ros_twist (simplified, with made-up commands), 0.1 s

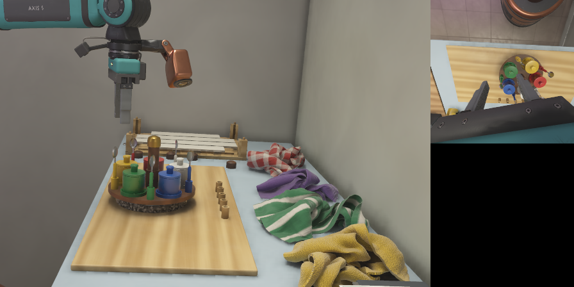R 614 -212 234, 0 0 -100, -34 94 0, 60. Camera 797 -1296 428, 2 98 -22, 100 0 7

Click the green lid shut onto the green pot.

finished: true
